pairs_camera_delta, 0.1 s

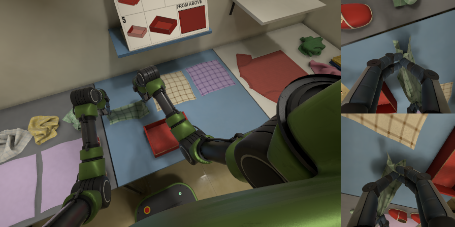R -144 -82 891, 0 51 86, 74 58 -34, 0, tips 0 -7 145, 12 3 146, -12 3 146. L -328 -9 849, 0 50 87, -2 -87 50, 0, tips 0 12 143, 12 1 144, -12 3 145. Base. Camera 842, 0 -50 -86

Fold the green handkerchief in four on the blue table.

R: position x=+13 y=+13 z=-25 rotation rx=-0.2 ry=+0.3 rz=-0.1 thumb thumb_x=+0 thumb_y=+27 thumb_z=-16 index index_x=+0 index_y=-21 index_z=-11 middle middle_x=+0 middle_y=-21 middle_z=-11 | L: position x=+10 y=+14 z=-27 rotation rx=-0.4 ry=-0.1 rz=-0.1 thumb thumb_x=+0 thumb_y=-21 thumb_z=-11 index index_x=+0 index_y=+15 index_z=-8 middle middle_x=+0 middle_y=+16 middle_z=-10 | base forward=+0 left=+0 turn_left=+0.0
